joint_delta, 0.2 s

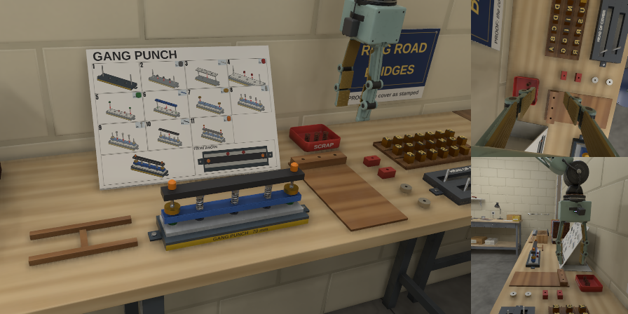R joints 0 50 75 0 54 -90, 975 4 150, 2 0 -100, -100 -1 -2, 80. Torso joints 162. Camera 142 645 533, 81 -33 -48, -35 -94 6

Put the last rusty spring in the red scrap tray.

R500455564500492500533
